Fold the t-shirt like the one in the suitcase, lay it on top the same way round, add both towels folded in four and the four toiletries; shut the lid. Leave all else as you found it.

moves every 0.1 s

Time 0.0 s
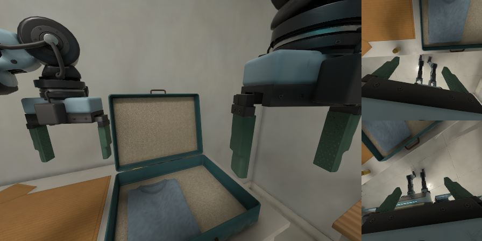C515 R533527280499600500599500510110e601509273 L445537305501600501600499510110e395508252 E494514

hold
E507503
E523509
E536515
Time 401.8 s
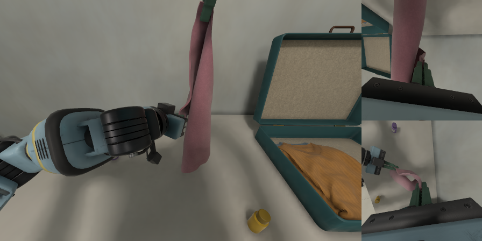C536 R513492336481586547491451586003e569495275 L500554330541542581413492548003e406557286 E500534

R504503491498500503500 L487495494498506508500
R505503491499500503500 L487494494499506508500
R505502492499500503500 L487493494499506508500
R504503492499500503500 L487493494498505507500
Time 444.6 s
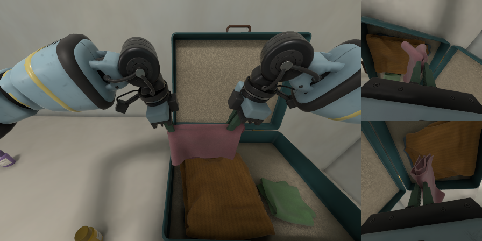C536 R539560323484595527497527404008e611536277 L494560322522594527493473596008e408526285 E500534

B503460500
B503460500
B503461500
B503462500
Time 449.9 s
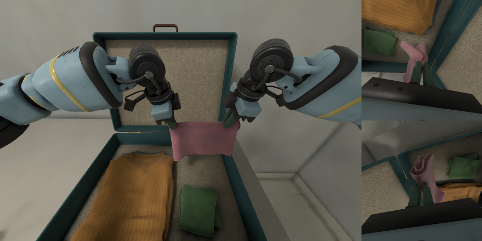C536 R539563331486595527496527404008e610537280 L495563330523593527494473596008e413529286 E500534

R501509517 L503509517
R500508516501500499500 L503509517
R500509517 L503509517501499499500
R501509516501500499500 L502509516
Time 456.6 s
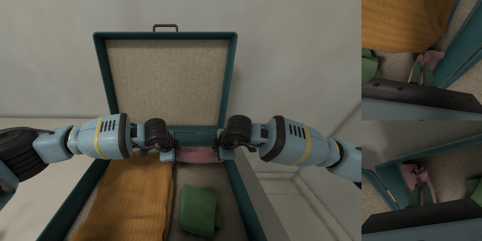C536 R538609335491592537497537407008e612558279 L496608335524590537492464593008e410552288 E500534

R500504496501500500500 L500504496
R500503496 L501503496501499500500
R500503496502500500500 L501503496
R500503496 L501504495502500500500
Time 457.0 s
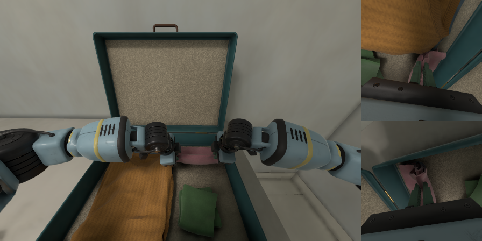C536 R538610333491592539497539408008e612559278 L496610333524589538491463592008e410553288 E500534

R500504496501500499500 L500504495
R500504496 L500504496
R500504496 L500504496
R500504496501500500500 L500504496501500500500
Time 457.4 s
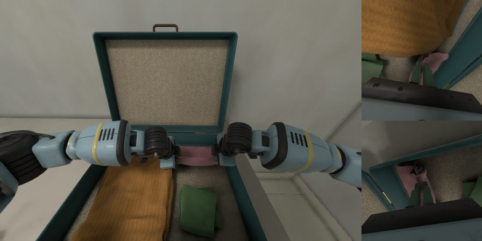C536 R538611332492592539497539408008e613560277 L496611332524589539491462592008e409554287 E500534

R500504496 L500503496
R500504496502500500500 L500503496
R500504496 L500503496501500500500
R500504496 L500504496
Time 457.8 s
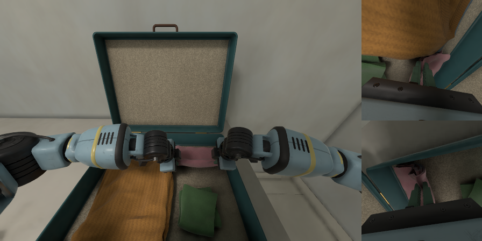C536 R538613330492591541497540409008e614561277 L496613330524588540492461592008e409555287 E500534

R500503497501500499500 L500504496502499499500
R500503497 L500504496
R499504496502500500500 L500504496501500500500
R500504496 L500503497
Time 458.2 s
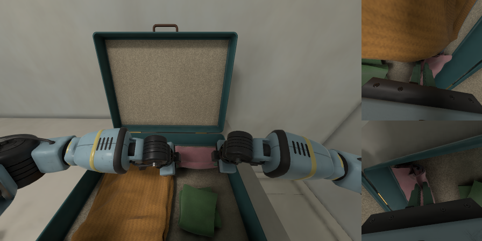C536 R538615328492590542497542409008e614562276 L496615328524588542491459591008e408556287 E500534

R500504496 L501503496501500500500
R500504496501500500500 L500504496
R500504496 L499504496502499500500e500499500
R500503496502500500500 L500504496
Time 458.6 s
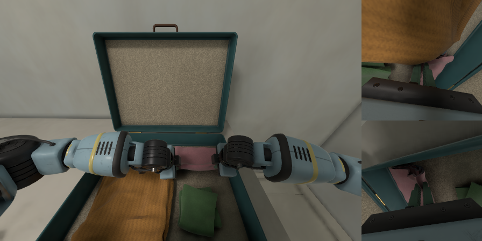C536 R538616327492590543497543410008e615563275 L496616326524587543491458590008e408557287 E500534

R500503496 L501503496
R500504496 L500504496501500500500
R500504497501500500500 L500504496
R500504497502500500500 L500504496501500500500
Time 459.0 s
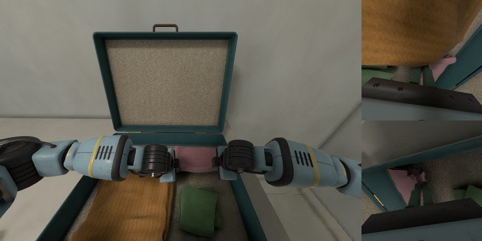C536 R538618325492589544497544410008e615564275 L496618325524587544491457590008e408558286 E500534

R500504496 L500503496501500500500
R500504496 L499504496501500500500
R500504496501500500500 L499504496502500500500
R500504496502500499500 L500504496
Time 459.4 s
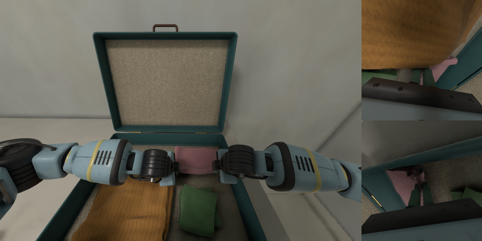C536 R538620323492589546497545411008e616565274 L496620323524586546491455589008e408559286 E500534

L500503497
R500501499
hold
hold
R500500500500500500518 L499501500500500500518
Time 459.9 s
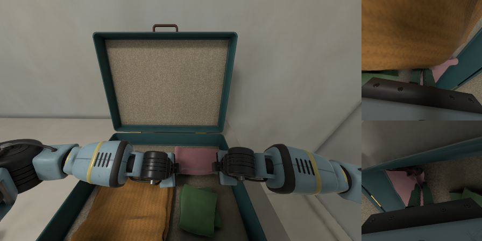C536 R538621323492588546497546411008e616566274 L496620323524585546491455589012e408560286 E500534

hold
hold
hold
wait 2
R500498496499500500503 L501498496499499500503
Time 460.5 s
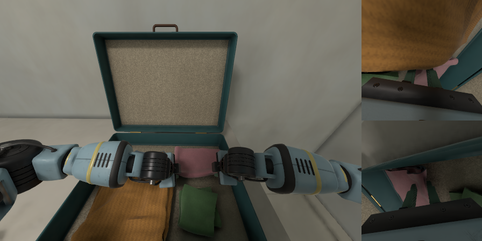C536 R538620323492588546497546411026e616566274 L496620323524585546491455589026e408560286 E500534

R499496491499500500508 L501495491499500500508
R499492487499501501500 L501491486498500500500
R499488485498501501500e503492499 L500488484497500500500
R499484486497500500500 L500485486497500501500
